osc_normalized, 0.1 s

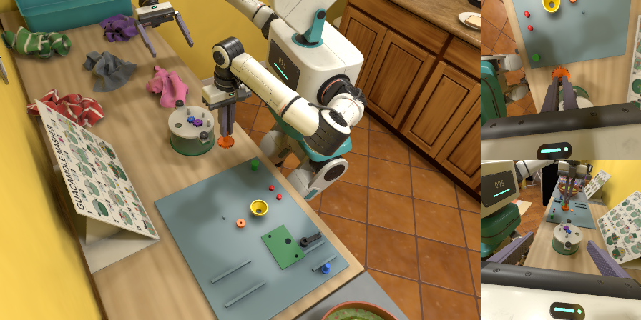R 464 -215 242, -16 89 -43, 98 17 0, 128. L 414 172 181, 0 1 -100, 99 16 0, 9. Base. Camera 696 851 893, -29 -59 -75, -92 39 6

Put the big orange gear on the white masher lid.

[0.000, 0.000, 0.000, 0.000, 0.000, 0.000, -1.00, 0.013, -0.167, 0.022, 0.000, 0.000, 0.000, 1.00, 0.000, 0.000, 0.000]
